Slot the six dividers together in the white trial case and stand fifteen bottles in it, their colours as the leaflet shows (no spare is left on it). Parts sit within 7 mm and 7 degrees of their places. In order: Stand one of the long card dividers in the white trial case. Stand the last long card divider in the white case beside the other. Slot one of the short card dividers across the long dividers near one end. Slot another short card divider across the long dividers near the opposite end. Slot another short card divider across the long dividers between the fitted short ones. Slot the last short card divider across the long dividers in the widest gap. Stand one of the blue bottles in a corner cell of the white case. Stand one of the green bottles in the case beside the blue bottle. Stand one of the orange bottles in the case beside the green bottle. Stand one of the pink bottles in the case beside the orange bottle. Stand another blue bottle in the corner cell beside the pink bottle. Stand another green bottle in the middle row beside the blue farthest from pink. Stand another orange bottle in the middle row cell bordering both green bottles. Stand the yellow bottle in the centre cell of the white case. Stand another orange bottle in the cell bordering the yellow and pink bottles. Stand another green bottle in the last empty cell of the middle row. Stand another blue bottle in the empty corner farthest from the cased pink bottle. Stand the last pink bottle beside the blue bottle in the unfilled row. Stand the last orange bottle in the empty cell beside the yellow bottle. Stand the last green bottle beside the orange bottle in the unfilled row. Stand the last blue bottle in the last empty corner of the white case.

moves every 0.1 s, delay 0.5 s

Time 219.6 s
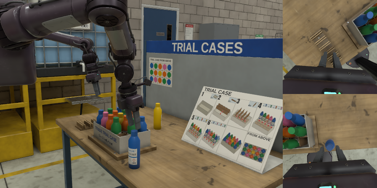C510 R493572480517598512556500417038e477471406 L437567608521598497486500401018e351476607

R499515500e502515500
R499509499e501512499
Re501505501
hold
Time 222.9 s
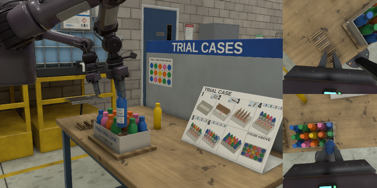C510 R479548511517598512557501418025e477455433 L437567608521598497486500401018e351476607

R499512498
R499509498
R499508499
R499508498
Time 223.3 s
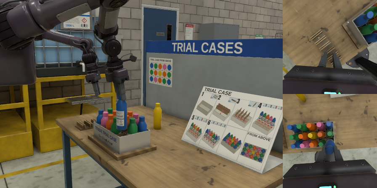C510 R479553511518598512557500418025e478457435 L437567608521598497486500401018e351476607

R500504498
hold
hold
hold
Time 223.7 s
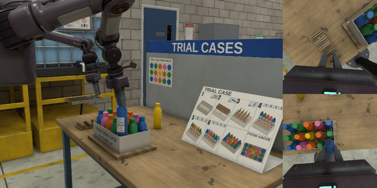C510 R479559511518598512556500417025e479460436 L437567608521598497486500401018e351476607

R499513498
R499527499
R499534499e503518513
R500533499e502517513
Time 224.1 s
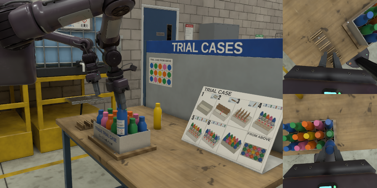C510 R479561511517598512557500418025e480461437 L437567608521598497486500401018e351476607

R499525498
R499514498500500500513
R499505498
hold
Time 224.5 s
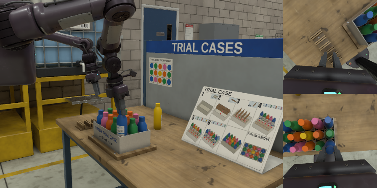C510 R479569511517598512556500417025e480465438 L437567608521598497486500401018e351476607

hold
R499498498
R499487499
R501476497
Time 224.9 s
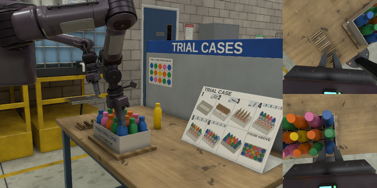C510 R479579511517598512556500417025e481471442 L437567608521598497486500401018e351477607

R508475488500503500500
R516480477500505500500
R524487467500506500500
R529493460500505500500e498496462
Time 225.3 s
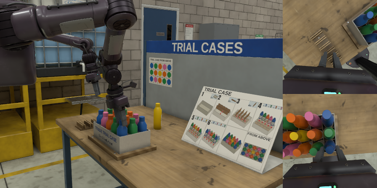C510 R479579511517598511556500417038e481471442 L437567608521598497486500401018e351477607

R530496460500505500500e496497463
R528496463500504500500e496505465
R520496472500503500500e497511473
R512497482500502500500
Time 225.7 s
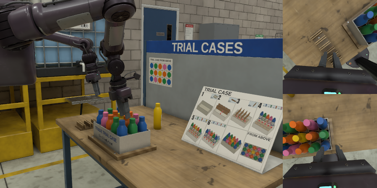C510 R484569504518598511552500415038e481466434 L437567608521598497486500401018e351477607

R506499491
hold
hold
hold
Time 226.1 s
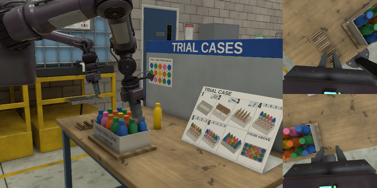C510 R497567488519598510546500411038e479465416 L437566608521598497486500401018e351477607

hold
hold
hold
hold
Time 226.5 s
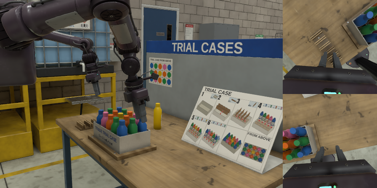C510 R499567485519598509545500411038e478467411 L437567608521598497486500401018e351477607

hold
hold
hold
hold
